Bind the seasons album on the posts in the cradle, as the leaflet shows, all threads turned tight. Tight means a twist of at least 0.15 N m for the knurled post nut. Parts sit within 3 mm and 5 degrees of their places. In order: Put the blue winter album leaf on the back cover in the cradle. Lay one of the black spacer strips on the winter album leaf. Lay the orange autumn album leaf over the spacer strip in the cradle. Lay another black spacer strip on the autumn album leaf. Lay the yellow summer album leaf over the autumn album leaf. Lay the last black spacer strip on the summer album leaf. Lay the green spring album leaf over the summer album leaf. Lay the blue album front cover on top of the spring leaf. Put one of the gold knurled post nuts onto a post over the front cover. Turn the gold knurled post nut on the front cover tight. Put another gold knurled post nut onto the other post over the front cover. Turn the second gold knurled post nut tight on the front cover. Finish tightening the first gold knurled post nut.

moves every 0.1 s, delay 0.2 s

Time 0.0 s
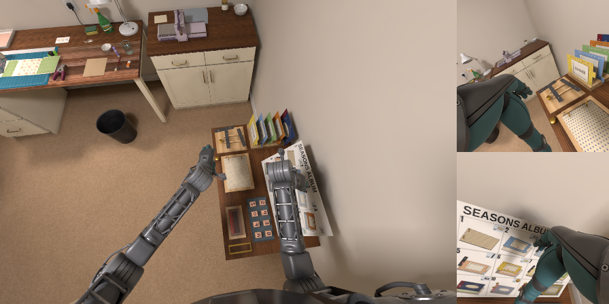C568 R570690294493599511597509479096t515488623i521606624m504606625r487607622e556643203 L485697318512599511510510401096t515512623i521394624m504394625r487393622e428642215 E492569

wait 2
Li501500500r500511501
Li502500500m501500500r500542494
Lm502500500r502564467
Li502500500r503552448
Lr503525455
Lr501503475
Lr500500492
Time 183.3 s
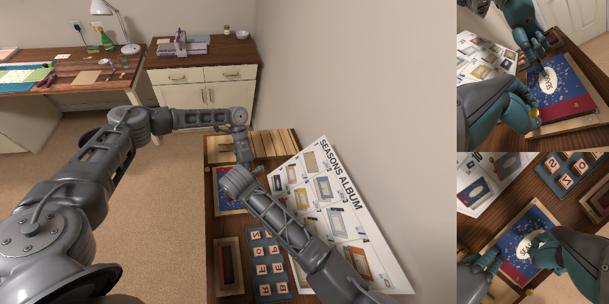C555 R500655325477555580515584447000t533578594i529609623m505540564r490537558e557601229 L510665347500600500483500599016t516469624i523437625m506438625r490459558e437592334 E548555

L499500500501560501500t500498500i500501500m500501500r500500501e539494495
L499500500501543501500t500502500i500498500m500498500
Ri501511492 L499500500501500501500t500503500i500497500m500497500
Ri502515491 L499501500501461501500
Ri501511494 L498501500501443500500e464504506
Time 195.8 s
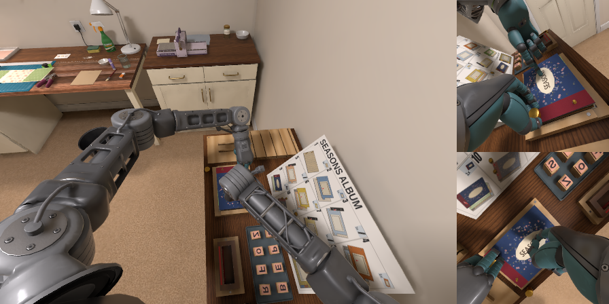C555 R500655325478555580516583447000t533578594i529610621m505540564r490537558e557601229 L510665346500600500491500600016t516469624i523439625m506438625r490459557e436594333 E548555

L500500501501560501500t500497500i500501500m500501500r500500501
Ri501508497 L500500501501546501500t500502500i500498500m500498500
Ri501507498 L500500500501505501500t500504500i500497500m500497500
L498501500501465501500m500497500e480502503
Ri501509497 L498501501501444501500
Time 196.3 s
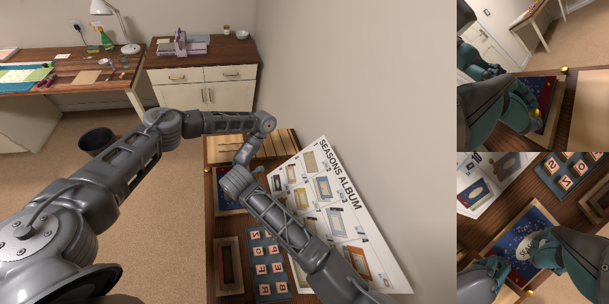C555 R500655325478555580515583447000t533578594i528609621m505540564r490537558e557601229 L511665347500600500561500579021t517472624i524436625m505436625r490459558e451592332 E548555

Ri501509496 L499500500501440500500t499500500i500498500m500498500r500501502
Ri501508496 L499500499500440500500t499500500r500501505e447500503
Ri501507497 L498500499500440499500m501498500r500501506
Ri501510495 L499500499500440499500r500500505e443490499
Ri501509496 L499500499500441499500r500500503
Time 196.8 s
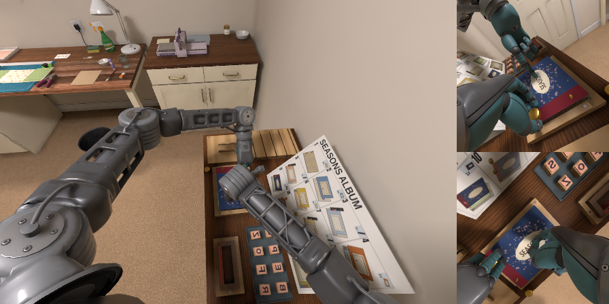C555 R500655325477555580515583447000t533578594i529609622m505540564r490537558e557601229 L510665347499600501466499594025t516473624i524433625m506433625r490460562e429593334 E548555

L500500499500445499500r500500502
Ri501509496 L500500499500449499500t499499500i500502500m500503499r500500502
L500501498500456499500t499497500i500504500m500505499
Ri500510496 L499500498500463499500i500504500m500505500
L500500498500468499500t500497500i500504500m500504500
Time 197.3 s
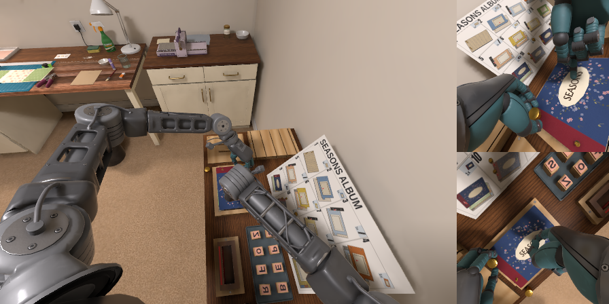C555 R500655325477555580515583447000t533578594i529609622m505540564r490537558e557601229 L510665347499600501405499530023t515472624i524435625m506435625r490460566e408587331 E548555

Ri500510495 L500500499500471500500t500497500i500499500m500499500
Ri501511495 L500500499500490500500t500499500i500501500m500502499
Ri501511494 L499500499500513500500t501491498i499504499m500505498r500500498
Ri501510495 L500500500500528500500t502485495i499509497m499510496r500500497
Ri501511494 L500501500499533500500t502485495m499509497
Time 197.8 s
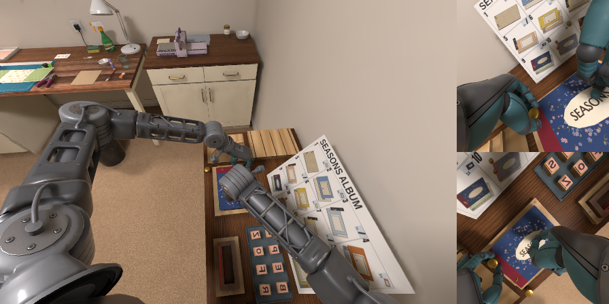C555 R500655325477555580516583447000t533578594i529610622m505540564r490537558e557601229 L510665347499600501400499504019t515470624i524437626m507436625r490460566e404585330 E548555

Ri501509495 L500500500499540500500t501485495i499509497m499509497r500500497
L500500500500548500500t500484495i498509497m500509497r500500497
Ri501509496 L500500500500554500500t500483494i498510497
Ri501510496 L500500500500558500500r500500497
Ri501511496 L500500500500559500500
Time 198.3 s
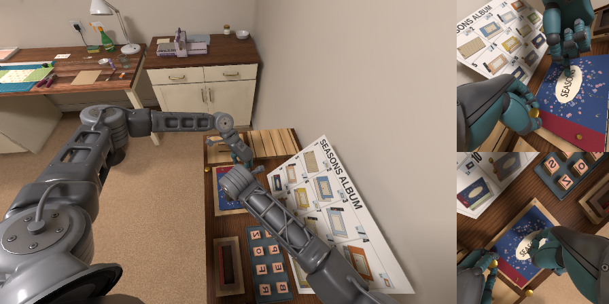C555 R500655325477555580515583447000t533578594i529610620m505540564r490537558e557601229 L510665347499600500429499570016t516469624i523438625m506438625r490460561e417591333 E548555

Ri501510496 L500501500500560500500t499482494r500499497e558504502
Ri500508497 L500501500501560501500
L500501500501560501500t499485495i499508498m500507497e550493497
L500501500501560501500t500494498i500503499m500503499
Ri501509496 L500501500501559501500t500501500i500499500m500499500r500501501
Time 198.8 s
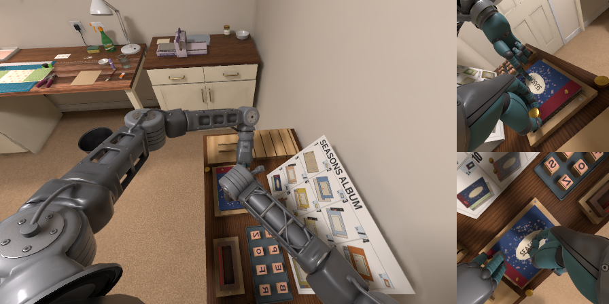C555 R500655325478555580515583447000t533578594i528610621m505540564r490537558e557601229 L510665347500600500524500597016t516469624i524438625m506438625r490459558e444594333 E548555

L500501500501542501500t500503500i500497500m500497500
Li499497500
L499501501501504500500
Li500499500m500499500
hold
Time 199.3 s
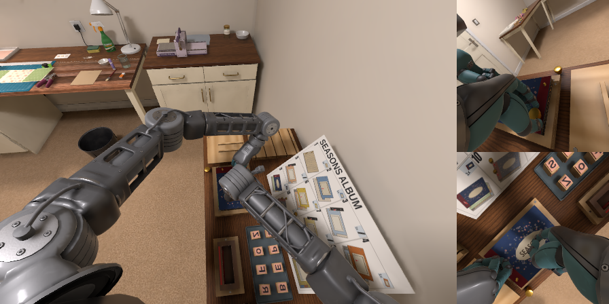C555 R500655325477555580515583447000t533578594i529610621m505540564r490537558e557601229 L510665347500600500573500568022t516472624i523435625m506435625r490460559e453592332 E548555

L500500500500492500500
L499500499500470500500e488500503
L499500499500451500500i500499500m500499500r500500502
L498500500500442500500r500500503
L499500499500440500500t499501500i500499500r500500505e454502505
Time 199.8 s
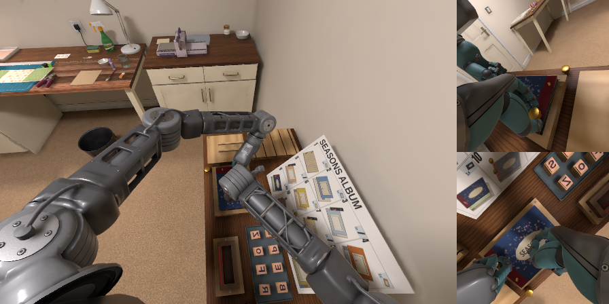C555 R500655325477555580515583447000t533578594i529610621m505540564r490537558e557601229 L510665347500600500545500589023t516472624i524435625m506434625r490460559e448592333 E548555

Ri501509497 L499500499500439500500t499501501i500499500m500499500r500500505
L500500499500439500500
L499500499500440499500r500500502e444493498
Ri501507497 L499500499500442499500t500501500r500500501
Ri501505497 L499499499500446499500
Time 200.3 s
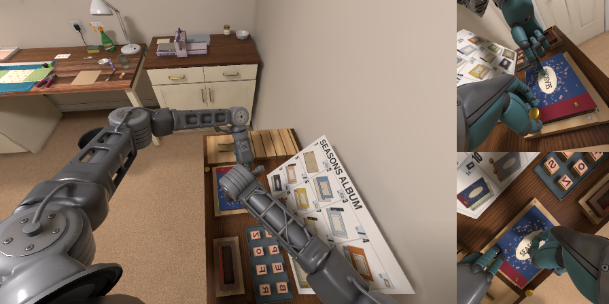C555 R500655325477555580515583447000t533578594i529610622m505540564r490537558e557601229 L510665347499600501446498584025t515473625i524433625m506433625r490460565e423592333 E548555

Ri501510495 L500500498500450499500t500496500i500503500m500503500r500500501
Ri501507497 L500500498500457499500t500495500i500504500m500505500
Ri501510495 L500500499500464499500t500495500i500504500
Ri501509496 L500500499500468499500t500498500i499500500m500501500
Ri501508496 L500500499499472499500t501491497i499503499m500504498r500499498e490491498
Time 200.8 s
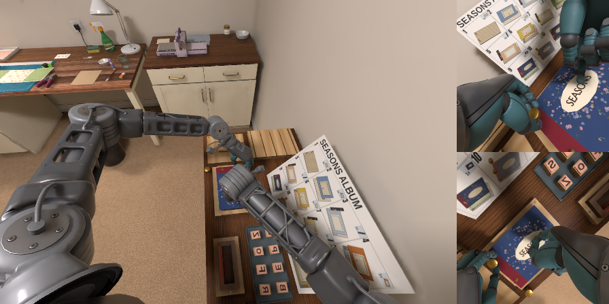C555 R500655325477555580515583447000t533578594i529609622m505540564r490537558e557601229 L510665347499600501402498518019t515470625i524436625m506436626r490460566e406587330 E548555

Ri501511494 L500500499499493499500t502483495i499506498m500507497r500500497
Ri501512494 L500500500500515500500t503481493i499509497m500509496
Ri501511494 L501500500500528500500t502482494r500500497
L501500500500533500500t501482494i499509497m500510496r500500497
L501499500500541500500e522515504
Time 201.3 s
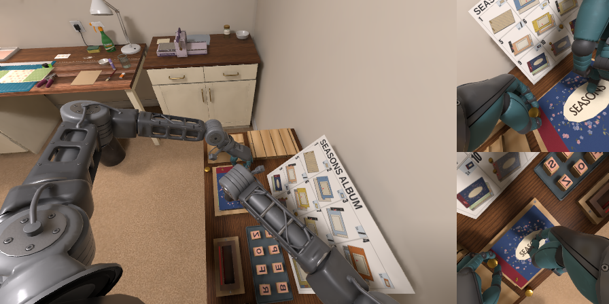C554 R502654327477555580515583447000t533578594i529610621m505540564r490537558e559600231 L512664349499600501401499516016t516468624i524437625m506437625r490460563e408585333 E548555

Ri500510495 L500500499500549500500r500500497
Ri500511495 L500500499500555500500
L500500500500558500500
Ri501512495 L501500500500559500500r500499497
L500500500500560501500e558503502
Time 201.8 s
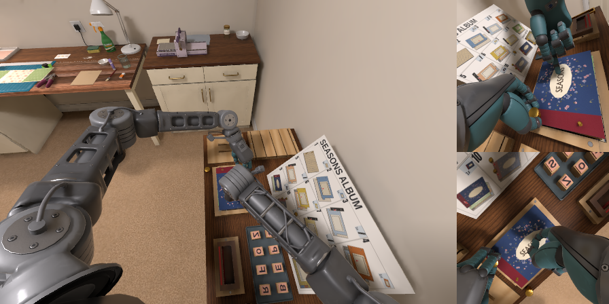C555 R500655325477555580515583447000t533578594i529611620m505540564r490537558e557601229 L510665347500600501446499584016t516468624i524437625m507437625r490460559e423593333 E548555

Ri501511496 L500500500500560501500e556495500
Ri501510496 L500500500501560501500i498508498r500499499
Ri501508497 L500500500501560501500
L500501500501558501500e533493495
L500500500501539501500r499499499
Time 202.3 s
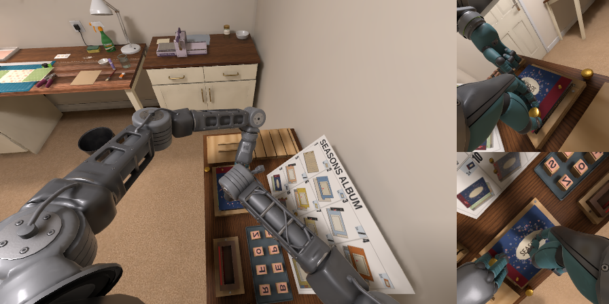C555 R500655325477555580515583447000t533578594i529611621m505540564r490537558e557601229 L510665347500600500545500589016t516468624i524437625m507437625r490458556e448593332 E548555

L499500500501517501500
hold
Ri501509496
hold
hold
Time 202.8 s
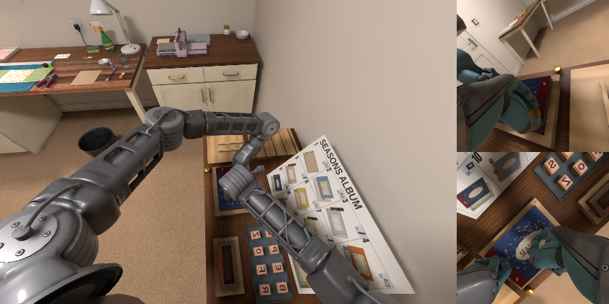C555 R500655325477555580515583447000t533578594i529610621m505540564r490537558e557601229 L510665347499600500573500568016t516468624i523437625m507437625r489457555e453591332 E548555

hold
L499500501
Lt499482493
Ri502509496
hold
L499500500
hold
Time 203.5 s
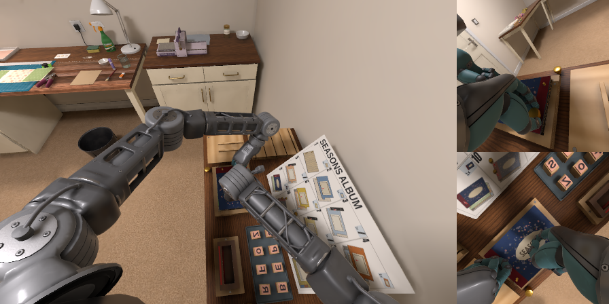C555 R500655325477555580515583447000t533578594i529610622m505540564r490537558e557601229 L510665347499600500573500568016t515468624i523438625m506437625r489457555e453591332 E548555

Ri501509496 Lt501490497i500504499m500505498
Lt500499500i500501500m500501500
Lt500502500i500498500m500498500
Lt500503500i500496500m500497500
hold
Li500498500
L500500500500490500500
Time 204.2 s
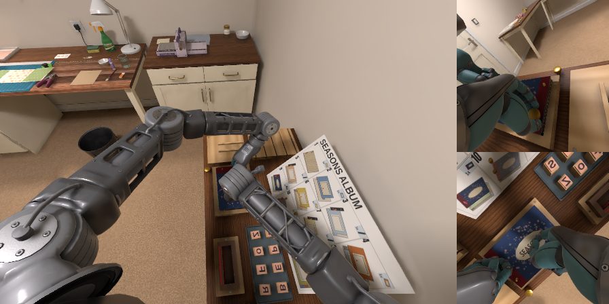C555 R500655325477555580515583447000t533578594i529610622m505540564r490537558e557601229 L510665347499600500573500568023t514472624i524434625m507434625r489457555e453591332 E548555

L500500499500468500500r500500501
L499501499500449500500t500501500r500502505
Ri501509495 L498501499500441499500r500501505e461503506
L499500499500440499500i500499500m500499500r501502506
L499499499500440499500r501501505
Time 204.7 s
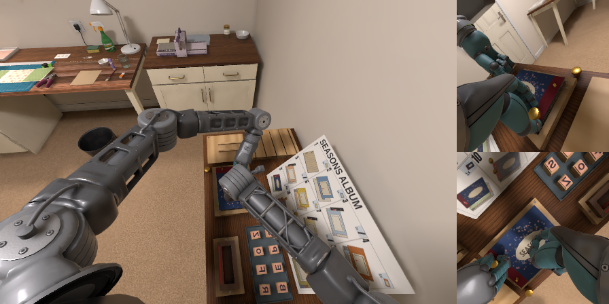C555 R500655325477555580515583447000t533578594i529610621m505540564r490537558e557601229 L510665347499600501523499597024t514472624i524434625m507433625r489459559e444593333 E548555

Ri501508497 L499500499499440500500r501501505e444496500
L499500499499440499500t501501500
Ri501508497 L500500499500442499500r500500502
L500500498500447499500
L500500498500451499500t500497500i500504500m500505500
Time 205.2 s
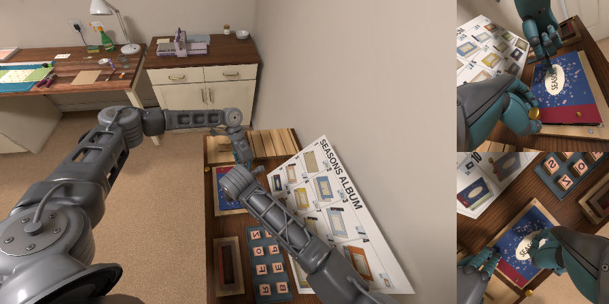C555 R500655325477555580515583447000t533578594i529610621m505540564r490537558e557601229 L510665347498600501428498570026t515473624i524433625m507432625r490460565e417591333 E548555

L500500498500458499500e474486495
Ri501508497 L500500498500464499500i500504500m500505500
L500500499500468499500t500497501i500499500m499500500
L500500499499474499500t500500501m500499500
L500500499499495500500t501494498i499504499m500504498r500500499
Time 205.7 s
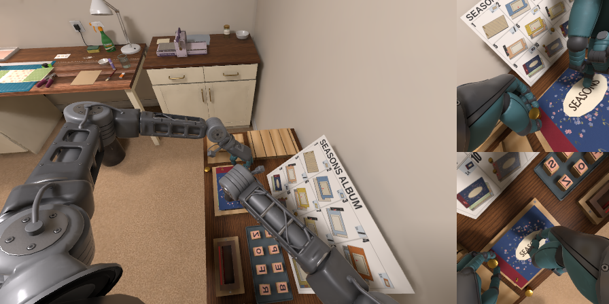C555 R500655325477555580515583447000t533578594i529610621m505540564r490537558e557601229 L510665347499600501400499506020t515471624i524436625m506436626r490460566e405585330 E548555

L500500500500517500500t501487496i499508498m500508497r500500497
Ri500509497 L500500500500530500500t502482494i499511497m499511496
L500500500500536500500r500500497
L500500500500543500500t501483494r500500497
Ri501510495 L500500500500550500500t500483494
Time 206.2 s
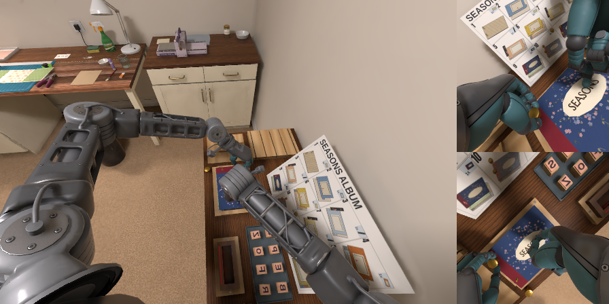C555 R500655325477555580515583447000t533578594i529609622m505540564r490537558e557601229 L510665347499600501405499530016t516469624i524437625m506438625r490460563e408587331 E548555

L500500500500555500500r500500497
L500500500500559500500i498509497r500500497
L500500500500560500500
Ri501509496 L500501500500560501500t499483494r500499498e558502501
L500501500501560501500
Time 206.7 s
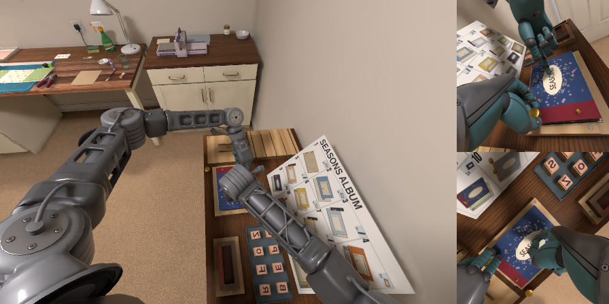C555 R500655325478555580515583447000t533578594i529610621m505540564r490537558e557601229 L510665347500600500469500595016t516468624i524437625m505438625r490460558e429594333 E548555

L500500500501560501500e550494497
L499501500501560501500m501509497r499499499
L499501501501555501500
L499500501501535501500
Ri502509496 Lt498483494r500499499
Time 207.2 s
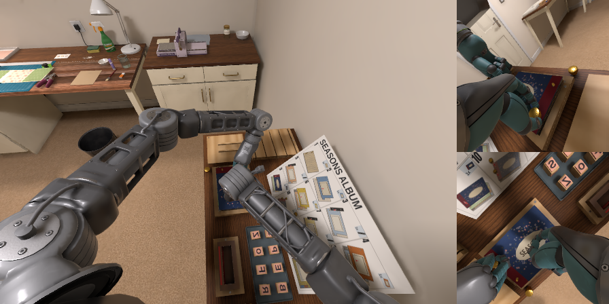C555 R500655325477555580515583447000t533578594i528610622m505540564r490537558e557601229 L510665347500600500564500577016t516469624i524438625m506438625r490458557e451593332 E548555

hold
L499500501501500500500
hold
Ri501510495 Lt497484495
L499501501500500500500t499492498i499504499m500504498
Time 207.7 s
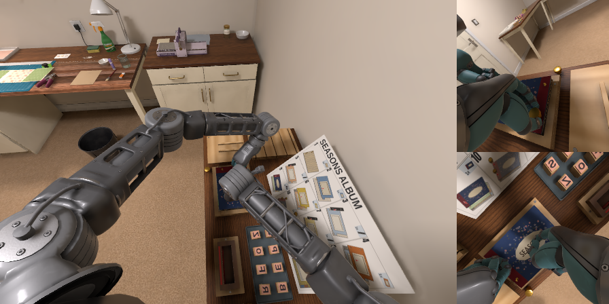C555 R500655325477555580515583447000t533578594i529609621m505540564r490537558e557601229 L510665347499600500573500568016t516469624i524438625m506438625r490457556e453592332 E548555

Lt500501500i500499500m500499500
Lt500502500i500497500m500498500
Lt500503500i500497500m500497500
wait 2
Ri501509496 L500500499500485500500
L500500498500463500500i500501500e483501503
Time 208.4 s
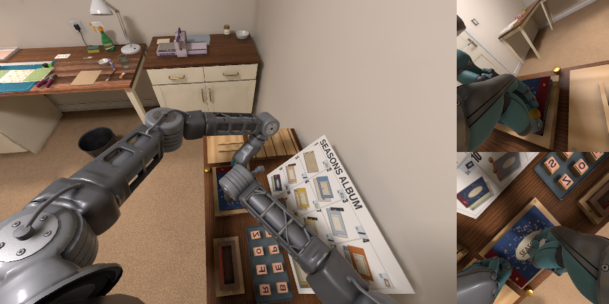C555 R500655325477555580515583447000t533578594i529610621m505540564r490537558e557601229 L510665347499600500573500568023t516472624i523434625m506434625r490457556e453592332 E548555

L499500499500446500500
Ri501509497 L499500500500441500500t499500500i500500501m500501500r500502506
L499500499500440499500t499496500i500504500m500505500r500503510e452501505
L500500498500440499500
Ri501510496 L499499500i500504500
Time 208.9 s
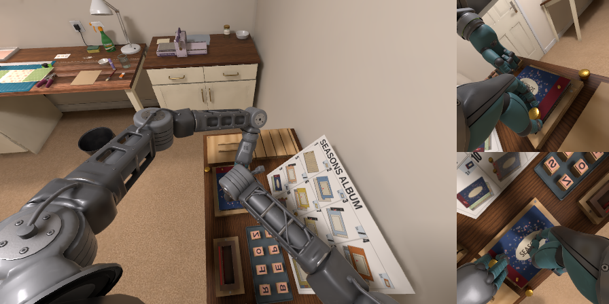C555 R500655325477555580515583447000t533578594i529609621m505540564r490537558e557601228 L510665347499600501509499600023t516472624i524434626m506435625r490458559e438593333 E548555

Ri501510495 L499500501499504500500t501496499i500502499m500503498
Ri501511495 L501500502500534500500t502485496i499507498m500509496r500499498
Ri500509495 L502500501500544500500t503477492i498512496m499513494r500500497
Ri501510495 L500500501500545500500t501478492i498513496e538497497
L500500500500545500500t500477491i498515495m500514494r500500497
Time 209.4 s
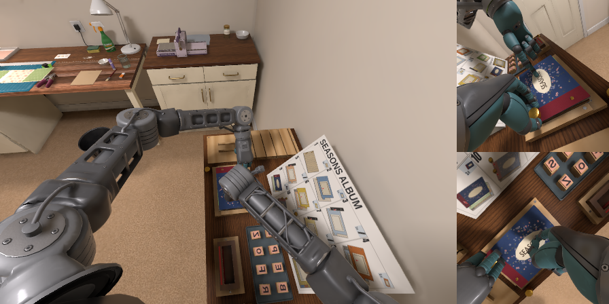C555 R500655325477555580515583447000t533578594i529609622m505540564r490537558e557601229 L510665347499600501496499600016t517468624i524437625m506437625r490459564e439594333 E548555

Ri501511495 L501500500500545500500t499477491r500500497
L501500500500545500500
L500500501500534501500t498478491i497513495m499513494r500499497
L500500501501517501500t498480492m499512494
L500500501501505500500t498481493i497512496r500499497
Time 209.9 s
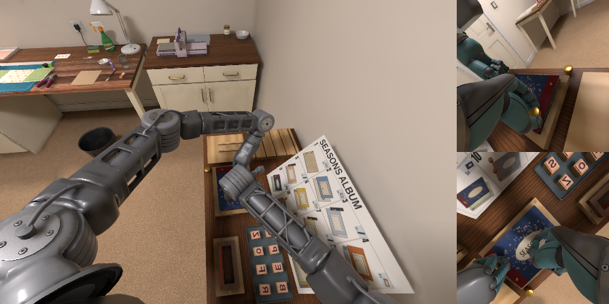C555 R500655325477555580515584447000t533578594i529609621m505540564r490537558e557601229 L510665347500600500567500574015t518467624i525438625m507438625r490460560e453593331 E548555

Lt497482493i498512496m500511495r500499498e499497501
Lt498481493r500499498
Lt498480493m500512495
Lt498486495i498509497m500509496
Lt500496499i499503499m500503499
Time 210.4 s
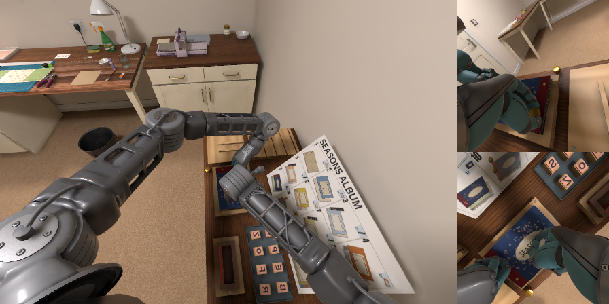C555 R500655325477555580515584447000t533578594i529609621m505540564r490537558e557601229 L510665347499600500574500568015t517467624i524437625m505438625r490458556e454592332 E548555

Lt500501500i500499500m500499500r500501501
Lt500503500i500497500m500497500
Lt500503500i500497500m500497500r500500501
Ri500511496
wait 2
Ri501510495 L499500499500494500500m500500499
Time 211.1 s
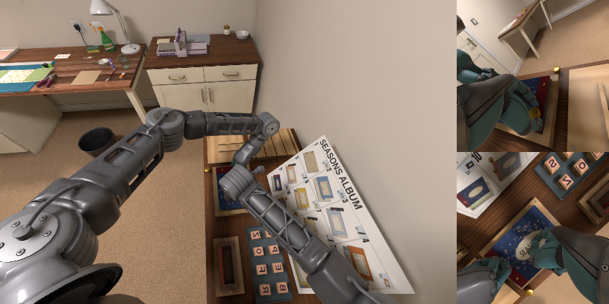C555 R500655325477555580515584447000t533578594i529610622m505540564r490537558e557601229 L511665348500600501573500568023t517471624i524433625m505434626r490458557e453592332 E548555

Ri501509496 L498500498500474500500
L498500498500454500500e476503504
Ri501510495 L498501498500442500500t499501500r500501502
Ri500507496 L499500498500440500500t498497501i500505500m501503501r501502509
Ri501511494 L499500498499439499500e448500504
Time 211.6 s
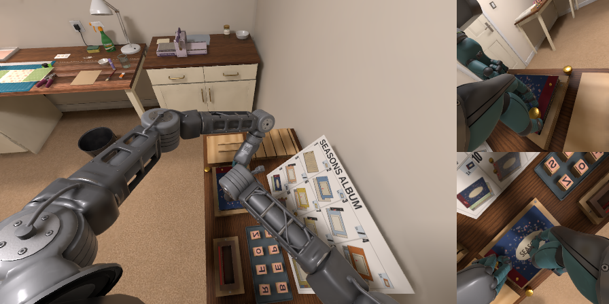C555 R500655325477555580515583447000t533578594i529609623m505540564r490537558e557601229 L510665347499600501539499592023t517471624i524433625m505434625r490458557e445593333 E548555

L500499499499449499500i500505500m501504501
Ri501512494 L499500500499484499500t500497499i500501499m500501499r500500502
Ri501512494 L500500501500521499500t501487496i499506498m500506497r500500498
L502500501500541500500t502479492i498510496m500511494r500500497
L502500501500545500500t502476491i498513496m500512495e542499498
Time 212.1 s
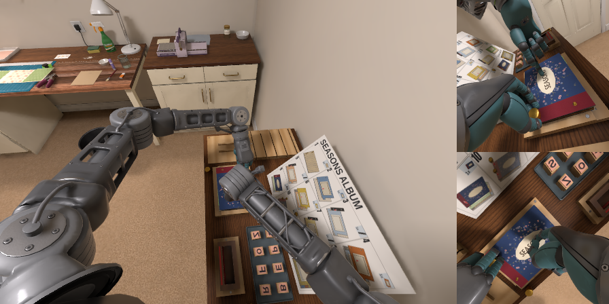C554 R502654327477555580515583447000t533578594i529610621m505540564r490537558e559600231 L512664349499600500474499596019t515470625i524437625m506435626r490460566e435593336 E548555

L501500500500546500500t500477490i498514495m500513494r500500497
L500500500500546500500t498477491i498515495m500511495r500500497
Ri501511495 L500500500500545501500t496478491
L500500500500541501500t494478491r500500497e521493497
L500500501501526501500
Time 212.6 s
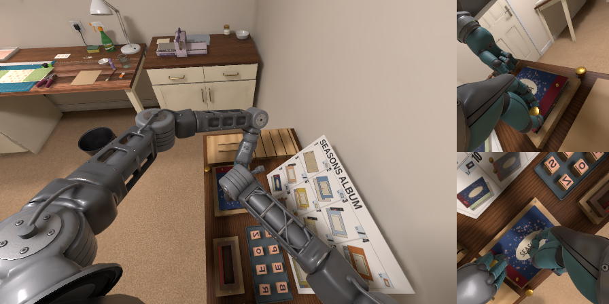C555 R500655325477555580515584447000t533578594i528610621m505540564r490537558e557601229 L510665347500600500549500587014t521466624i524437625m506438624r491460561e450593332 E548555

Lt494478491r500499497
hold
hold
L499500501500500499500t495484494i498510497m500508497
Lt499495499i499503499m500503499
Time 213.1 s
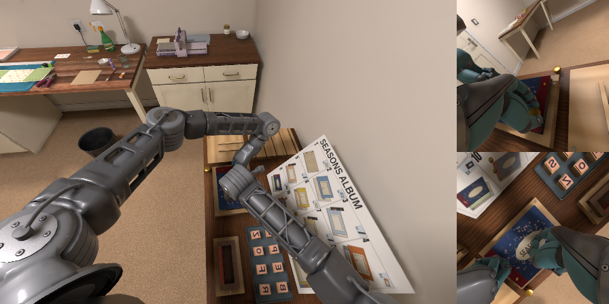C555 R500655325477555580515584447000t533578594i529610621m505540564r490537558e557601229 L511665347499600501573500568014t519466624i524437625m506437624r490459558e454592332 E548555

Lt500501500i500499500m500499500r500500501
Lt500503500i500497500m500497500
Lt500503500i500497500m500497500
Ri501511496 L500500500
hold
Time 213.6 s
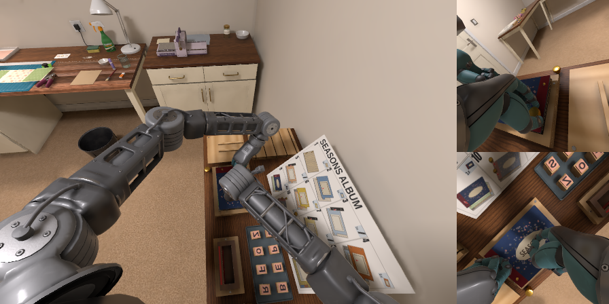C555 R500655325477555580515584447000t533578594i529610621m505540564r490537558e557601229 L510665347500600500574500568020t519469624i524434625m506434625r490459558e453591332 E548555

hold
Ri501512494 L500500499500494500500
L499500498500474500500m500501499
Ri501511494 L498501498500454500500
Ri502512494 L497501498500442500500t500501500m500501500e464505505
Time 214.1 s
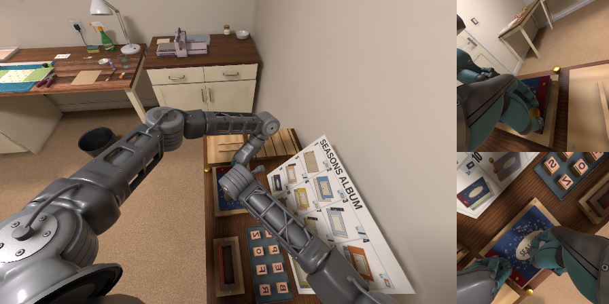C555 R500655325477555580515583447000t533578594i529610622m505540564r490537558e557601229 L511665347500600501569500572023t520470624i524433625m506433625r490459558e452592332 E548555

Ri502513493 L498500498499440500500t495497501i499506500m501503501r500501508
L499499498499440499500
Ri501511494 L500500499499449499500m500504501e454498502
Ri501511493 L500500500500484499500t500495498i499503499m500502499
Ri501512493 L501501501500521500500t503484494i499507497m499508496r500500498
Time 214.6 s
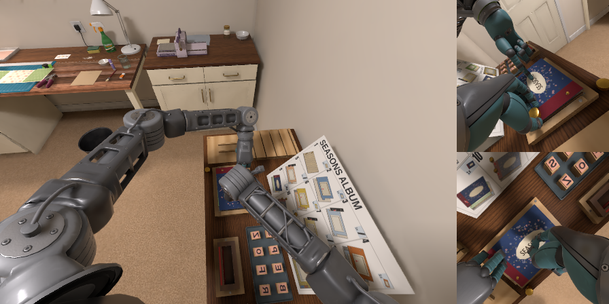C555 R500655325477555580515584447000t533578594i529611622m505540564r490537558e557601228 L510665347499600501478499598019t515469625i524436626m507435626r491460565e431594333 E548555

Ri500512492 L502501501500541500500t504479492i499510496m499511495r500500497
L501500500500545500500t502483494i499510497m500509496
L501500500500546500500t500478491i498514495m500511495r500500497e538496497
Ri501512492 L500500500500546501500t498477490r500500497
Ri501513492 L500500500500545501500t496477490
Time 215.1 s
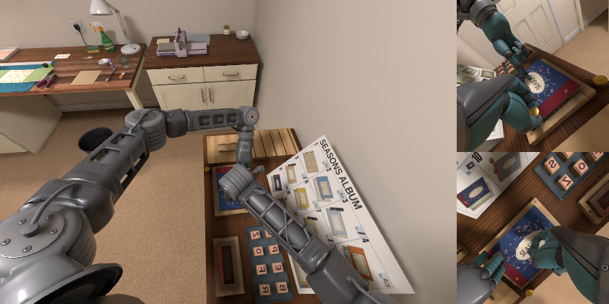C555 R500655325477555580515583447000t533578594i529610620m505540564r490537558e557601229 L510665347500600500519500598015t521466624i524436625m505437624r490460563e445594333 E548555

Ri502515492 L500500500500541500500i497515495r500500497
Ri501510496 L500500500500526500500
Lt494478491m501510496r500499497
Ri501509497
Ri501509498
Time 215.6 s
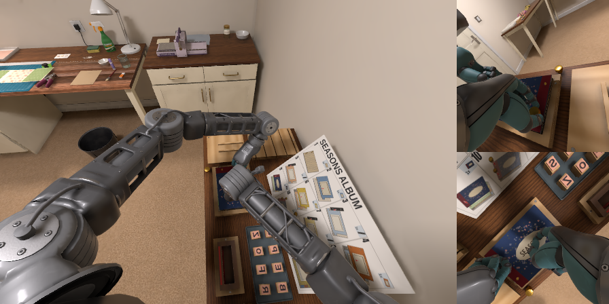C555 R500655325477555581515584447000t533578594i529612618m505540564r490537558e557601229 L511665347500600500573500569013t521465623i524436625m505437624r491460559e453593331 E548555

Lt496480492i498514495r499499499
Ri501509497 L499500500500501500500t497490497i499507498m500505498
Ri501509497 Lt501500500i500499500m499500500r500500501
Ri501510496 Lt501502500i500497500m500498500r501501501
Lt500503500i500496500m500496500
